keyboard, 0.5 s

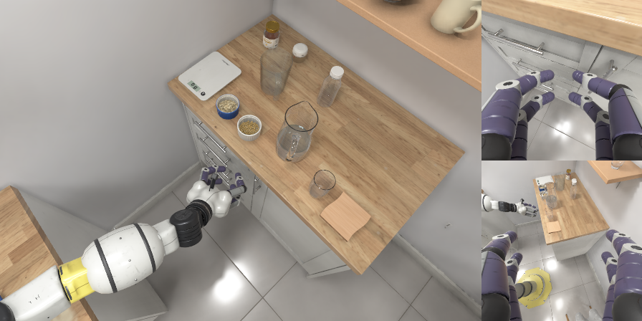R 589 463 -65, -35 67 66, 89 0 46, 202, tips 29 -117 235, 29 116 235, -29 116 235, -29 -116 235. L -52 1055 413, 32 64 70, 91 0 -41, 41, tips 29 36 233, 29 -30 234, -29 -30 233, -29 30 233. Camera 1842, 0 91 42, 100 0 0

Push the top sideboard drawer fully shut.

L> a28 r43 s49 z24 thumb 0 -2 1 index 0 3 0 middle 0 4 1 ring 0 -3 0
